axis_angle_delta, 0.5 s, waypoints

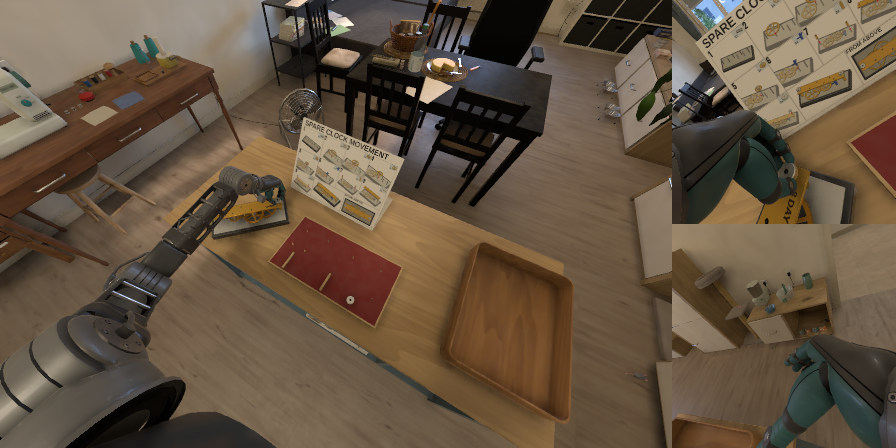R 254 -553 292, 78 25 -57, 9 -95 -29, 96, tips 15 -12 123, 21 106 124, 4 106 125, -13 107 122. L 514 541 92, 0 0 -100, -100 -10 0, 17, tips 14 -30 124, 24 -61 125, 6 -63 125, -10 -41 57. Base. Head 36 59. Camera 215 40 786, 42 31 -85, 59 -81 0

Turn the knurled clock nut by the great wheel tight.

right position: 0.0 -0.1 0.0; rotation: -0.74 0.02 -0.68 0.1
left position: 0.0 0.0 -0.1; rotation: -0.01 0.00 -1.00 55.5; gripper: 0.2; thumb: 0.3 -2.5 -0.9; index: -0.3 1.4 -0.5; middle: -0.1 1.1 -0.4; ring: 0.0 -0.2 -0.2
base: 0.0 0.0 0.0
head: -0.1 0.0
